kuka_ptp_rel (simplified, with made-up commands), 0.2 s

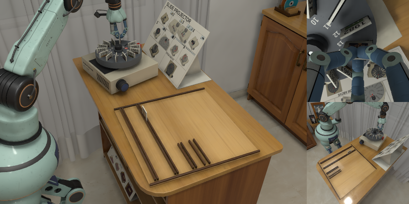R joints -42 42 59 -8 66 11, 482 435 174, 8 6 -99, 83 54 10, 0, tips 0 -8 145, 6 2 146, -9 5 147. Torso joints 239. Base. Camera 9 -994 918, 33 72 -61, 91 -42 0

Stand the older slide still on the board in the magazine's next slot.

PTP_REL {A1 -0.44, A2 4.20, A3 -6.07, A4 -1.01, A5 5.11, A6 0.39}
GRIP(0.2)
